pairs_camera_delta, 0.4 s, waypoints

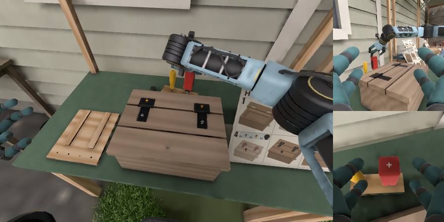R 95 -185 602, 30 -11 95, 92 30 -26, 66, tips 19 -41 131, 19 41 131, -19 41 131, -19 -41 131. L -338 26 333, 86 -50 6, 45 71 -54, 80, tips 19 48 131, 19 -48 131, -19 -48 131, -19 48 131. Base. Head 8 49. Camera 581, 0 -65 -76

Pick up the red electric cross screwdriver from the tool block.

R: position x=+0 y=+0 z=+0 grip=+1 thumb thumb_x=+0 thumb_y=+0 thumb_z=+0 index index_x=+0 index_y=+0 index_z=+0 ring ring_x=+0 ring_y=+0 ring_z=+0 | L: position x=-3 y=+0 z=-2 rotation rx=-2.1 ry=+1.8 rz=-1.2 grip=+1 thumb thumb_x=+0 thumb_y=+0 thumb_z=+0 index index_x=+0 index_y=+0 index_z=+1 middle middle_x=+0 middle_y=-1 middle_z=+1 ring ring_x=+0 ring_y=+1 ring_z=+0 | base forward=+0 left=+0 turn_left=+0.0
